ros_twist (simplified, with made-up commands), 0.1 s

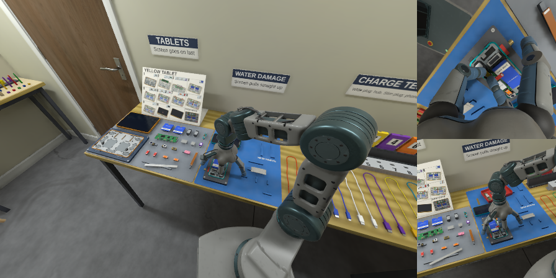R 410 85 40, 0 0 -100, 95 -32 0, 9, tips 0 -14 157, 97 0 156, 0 14 158, -97 0 156. Base. Camera 21 161 632, 70 -2 -72, -3 -100 0

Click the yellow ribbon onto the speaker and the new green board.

twist: {linear: {x: 0.003, y: -0.006, z: -0.037}, angular: {x: 0.00, y: 0.00, z: 0.00}}
gripper: {position: 0.000}
thumb: {thumb_x: 0.000, thumb_y: 0.000, thumb_z: 0.000}
index: {index_x: 0.000, index_y: 0.000, index_z: 0.000}
middle: {middle_x: 0.000, middle_y: 0.000, middle_z: 0.000}
ring: {ring_x: 0.000, ring_y: 0.000, ring_z: 0.000}
cmd_vel: {linear: {x: 0.000, y: 0.000}, angular: {z: 0.00}}
